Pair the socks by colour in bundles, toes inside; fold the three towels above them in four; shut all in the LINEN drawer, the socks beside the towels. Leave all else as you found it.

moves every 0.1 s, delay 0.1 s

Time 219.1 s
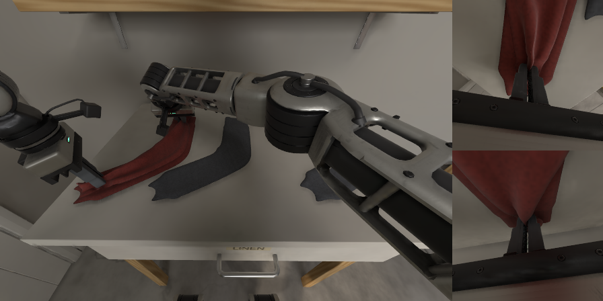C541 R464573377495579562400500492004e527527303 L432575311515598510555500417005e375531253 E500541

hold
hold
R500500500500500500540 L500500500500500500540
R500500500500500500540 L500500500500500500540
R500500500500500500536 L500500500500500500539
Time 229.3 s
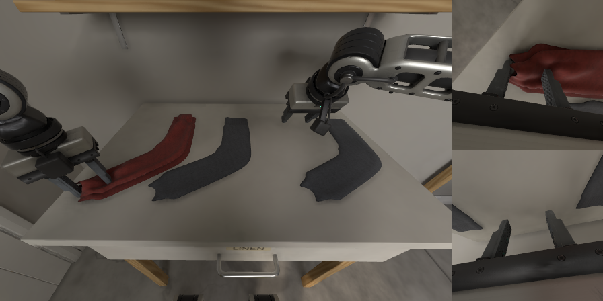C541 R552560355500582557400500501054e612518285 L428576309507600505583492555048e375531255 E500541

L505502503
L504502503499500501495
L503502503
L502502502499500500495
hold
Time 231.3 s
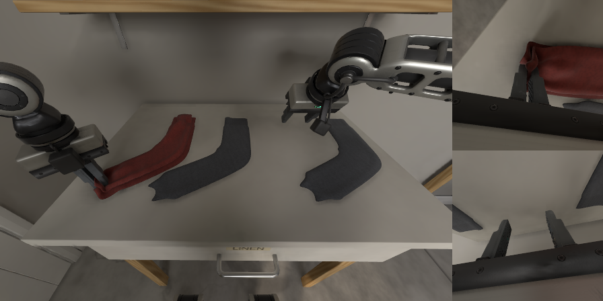C541 R552560355500582557400500501054e612518285 L431576311505600503583494555006e376531260 E500541

hold
L501497500499499502500
L502490501498499503505
L503486503498499503500
L504485503498499503500
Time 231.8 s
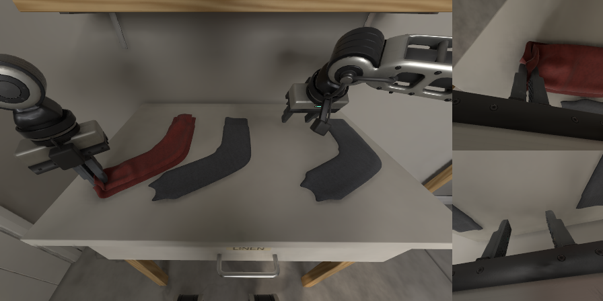C541 R552560355500582557400500501054e612518285 L432573311502600501583498556006e377531262 E500541

L506487504498499504500
L508490506498500504500
L508491506497500503500
L508491506498500503500
L508491506498500503500
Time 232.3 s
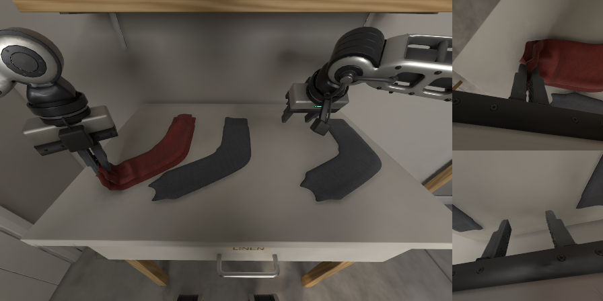C541 R552560355500582557400500501054e612518285 L435567314496600497582505557006e382528271 E500541

L508491506498500503500
L509494507498500504500e512491516
L510496507497500504500e513485515
L511497508497500504500e514484515
L511498508497500504500e515486515
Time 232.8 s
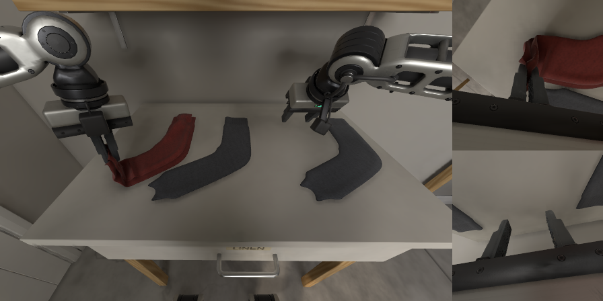C541 R552559355501582557400500501054e612518285 L441563318489599492582514556006e388523280 E500541

L511498508497500504500e516484514
L510498507498500504500e515483511
L506498504499500503500
hold
hold
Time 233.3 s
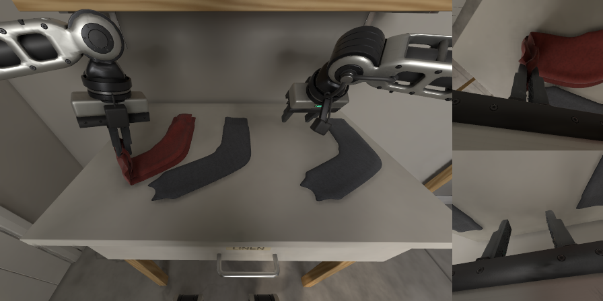C541 R552559355500582557400500501054e612518285 L445562321482598488581521555006e396515287 E500541

hold
L504502503499500501500
L508503506498500502500e513494510
L510504508497500503500e515492511
L510503508498500503500e515492510
L510503507498500503500e515494510
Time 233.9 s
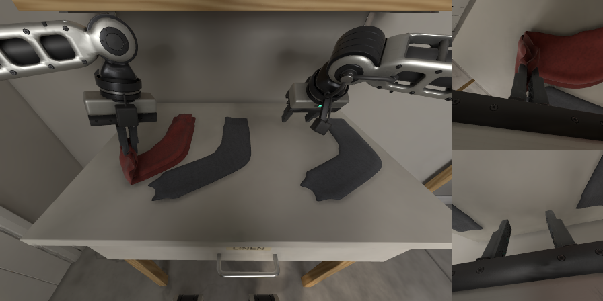C541 R552559355500582557400500501054e612518285 L448563323480597485580525555006e400514290 E500541

L510503507498500503500e515493509
L510506507499500503500e516493509
L509509507499500503500e515497509
L509510507498500502500e514501509
L508510506498500502500
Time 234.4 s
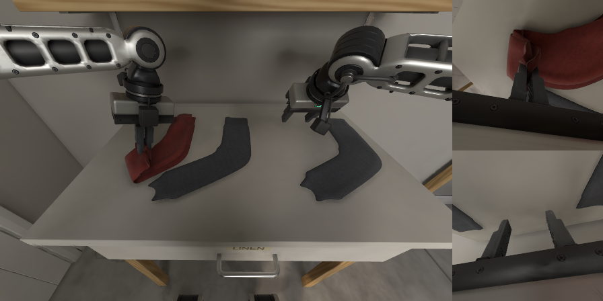C541 R552559355500582557400500501054e612518285 L453566327474595482578531554006e409510295 E500541

L507509505499500502500
L505508503499500502500
L503508503499500502500
L503507502499500502500
L502505501
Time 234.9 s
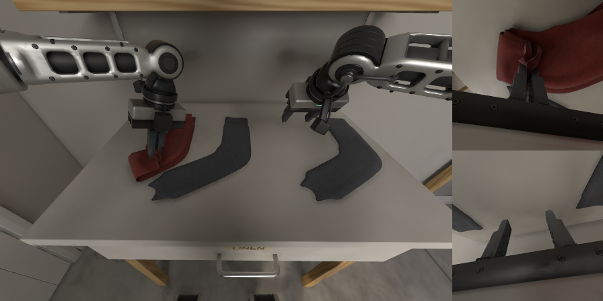C541 R552559355500582557400500501054e612518285 L457571330471593480577536553006e415512299 E500541

hold
hold
hold
L500500500499500500522
hold
hold
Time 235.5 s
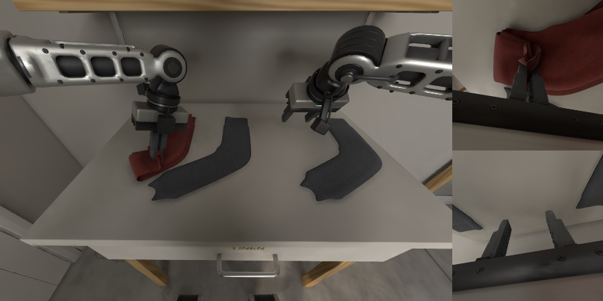C541 R552559355500582557400500501054e612518285 L457572330470593479577537553011e416513300 E500541

hold
hold
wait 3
L503494503501500500500
L506489505502500499500e506488499
L507487505502500498500e507483498
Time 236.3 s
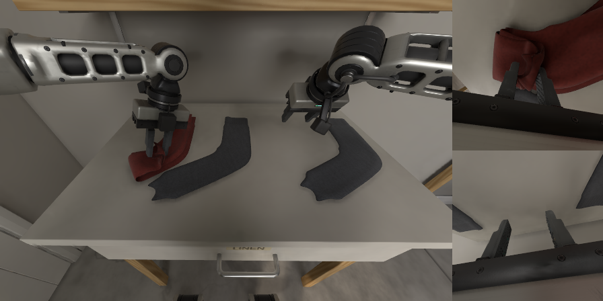C541 R552559355500582557400500501054e612518285 L458571331470593479577537553028e416513300 E500541

L506486504502500498500e505487498
L503484502504500495500
L500482500505500492500
L498480498506500491500
L498482498506500492500
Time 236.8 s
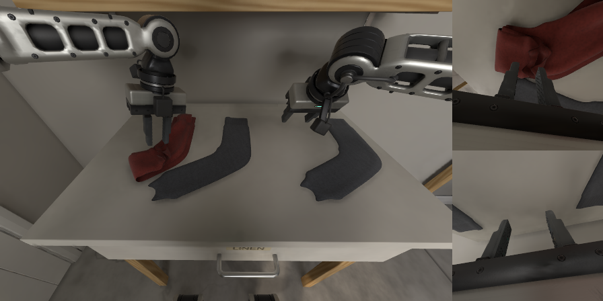C541 R552559355500582557400500501054e612518285 L460562332479597486580525555028e415506297 E500541

L499489499504500495500
hold
L500500500
hold
E500499
E500487
E500470
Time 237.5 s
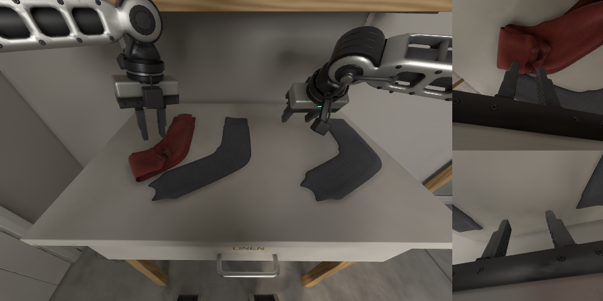C541 R552559355500582557400500501054e612518285 L460558332485598491581518556028e410505294 E500541

E500460
E500468
hold
hold
hold
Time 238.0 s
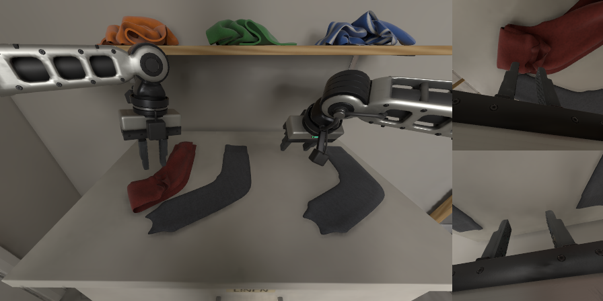C532 R552562354500582557400500501054e612520283 L459561330485598491581518556028e410508292 E500532

hold
hold
hold
L492504495503500495512
L484508490506500490500
L481510488508500488500
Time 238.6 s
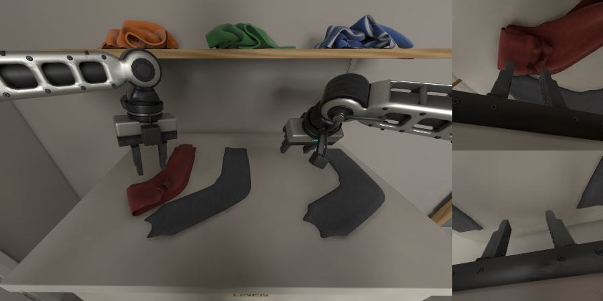C532 R551562354500582557400500501054e612521283 L457562329490599494582512556040e406509291 E500532

L483509488508500488500
L483509488507500488500
L484510488506500489500
L490512492504500494500
L496513496
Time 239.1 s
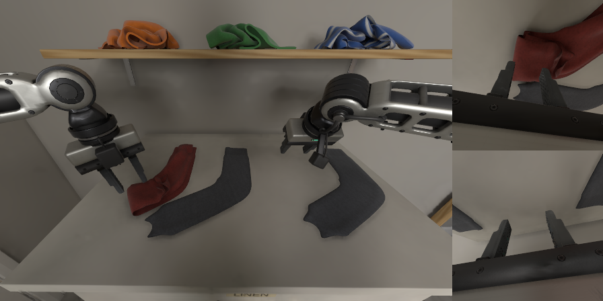C532 R552562354500582557400500501054e612521283 L448568322512599507581486556040e387518274 E500532

L498515498e498501497
L498515498e497503497
L498514499e497505498
L498514499
L499509499
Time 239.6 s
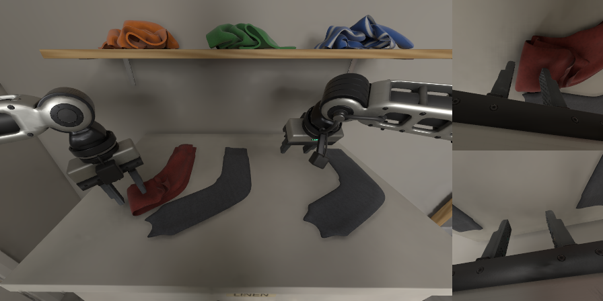C532 R552562354500582557400500501054e612521283 L447576321512599508581486556040e384521271 E500532

hold
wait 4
L500501500
L500502500
hold
L500501500
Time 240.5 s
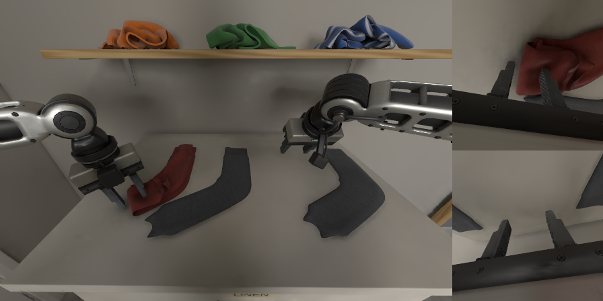C532 R552562354500582557400500501054e612521283 L447577321512599508581486556040e384522271 E500532

L500502500
hold
hold
L500502500
hold
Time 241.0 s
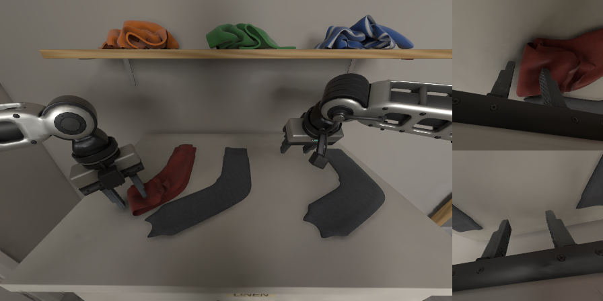C532 R552562354500582557400500501054e612521283 L447578321512599508581486556040e384522271 E500532

hold
hold
hold
L500502500
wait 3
L501501501500500500495
L502501501499501501500
L503502502
L503502502499500502500
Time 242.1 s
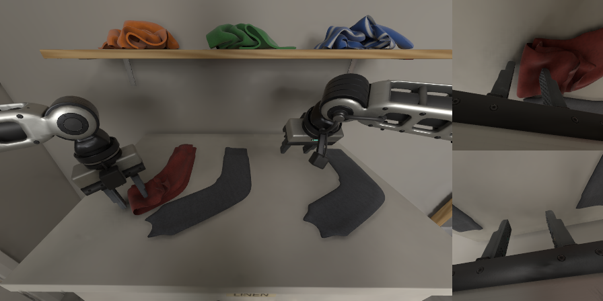C532 R552562354500582557400500501054e612521284 L447578321511599507582487556040e384522272 E500532

L503502502
L503502502499500501500
L502502501499500501495
L502502501499500502500
L502503501499500502495
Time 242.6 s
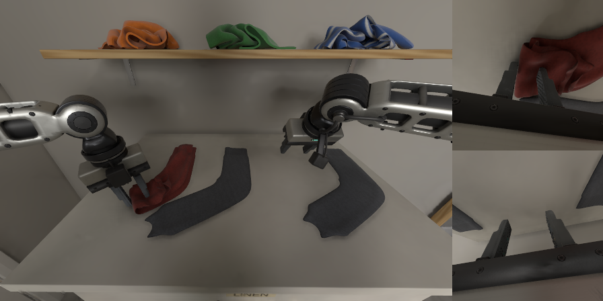C532 R552562354500582557400500501054e612521284 L448578322509599506582489556031e386521275 E500532

L502503502
L501503501499500501495
hold
L499503499499500501495
hold
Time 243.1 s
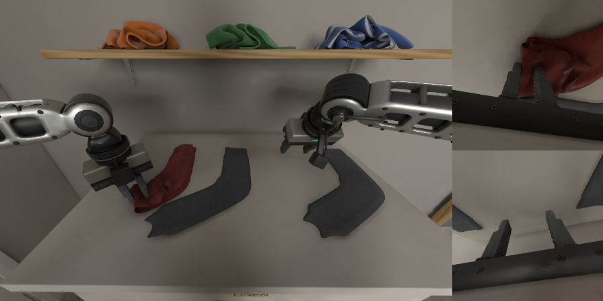C532 R552562354500582557400500501054e612521284 L449578323508600506582491556018e387520276 E500532

L499504500499500500495
hold
L499503499499500500496
hold
L499504499500500501497
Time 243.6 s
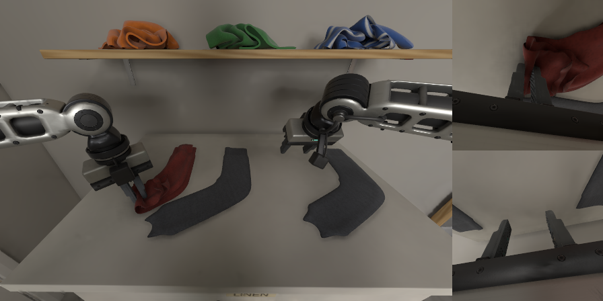C532 R552562354500582557400500501054e612521284 L449578323508600505582490556011e387521276 E500532

hold
L499503499499500501497
hold
hold
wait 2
L502498501499498500500
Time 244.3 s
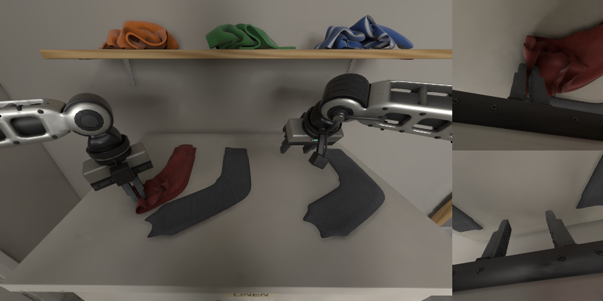C532 R552562354500582557400500501054e612521284 L449578323507600506582491556007e387520277 E500532

L504492503499495500500
L505488505499494500500
L505487505499494501500
L505489505499492502500
L506490506498490502500
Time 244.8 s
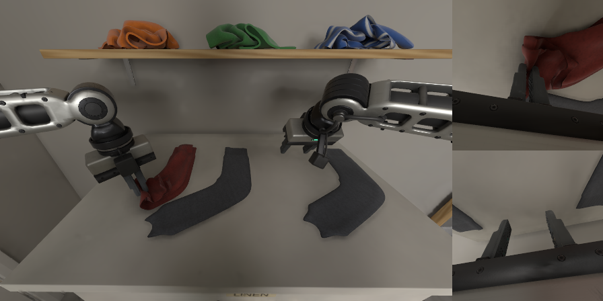C532 R552562354500582557400500501054e612521283 L451574325506600504577492563007e390518279 E500532

L507490507497489502500
L507491507497488503500
L507491507498488503500
L507491506498490502500
L504495503499494501500
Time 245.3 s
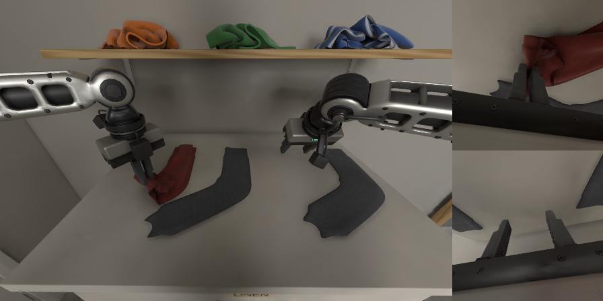C532 R552562354500582557400500501054e612520283 L455568328501600501562499578007e396514285 E500532

L501499501
hold
hold
hold
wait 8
L503499506499494500500e506495503
